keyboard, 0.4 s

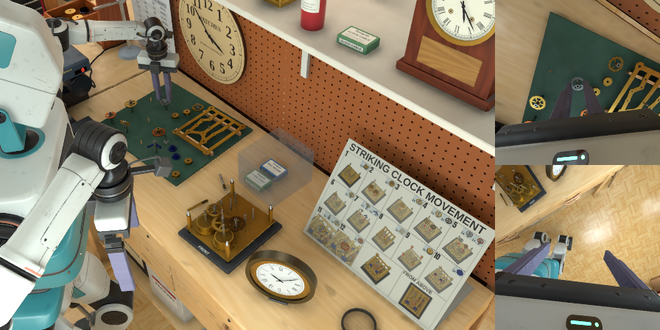R -222 787 582, 0 100 0, 10 0 -100, 128. L -303 1131 1493, 0 100 0, 98 0 -20, 25. Base. Camera 1199, -1 70 71, 100 1 0

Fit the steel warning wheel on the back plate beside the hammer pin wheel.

L> d1 f3 x25
